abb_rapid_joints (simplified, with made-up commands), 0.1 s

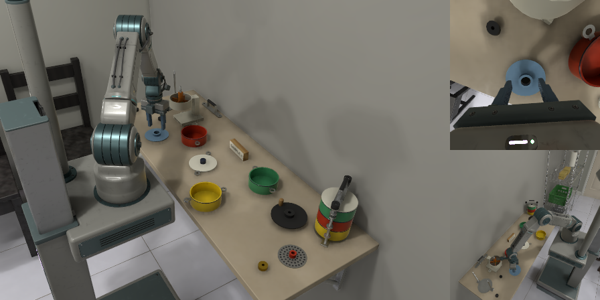R joints -57 52 -2 92 1 36 22, 381 455 51, 1 -1 -100, 54 -84 2, 56. Torso joints 582. Base. Camera -207 -902 957, 47 67 -58, 83 -55 4
MoveAbsJ [-56.5,51.9,-2.0,92.4,1.3,36.0,21.8], v10, fine, tool0;
g_MoveTo 55.8;
Set_torso [581.5];
Set_base [0.0,0.0,0.0];

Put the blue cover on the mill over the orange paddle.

MoveAbsJ [-55.8,52.4,-1.4,92.5,1.6,35.6,21.2], v30, fine, tool0;
Set_base [0.1,0.0,0.0];
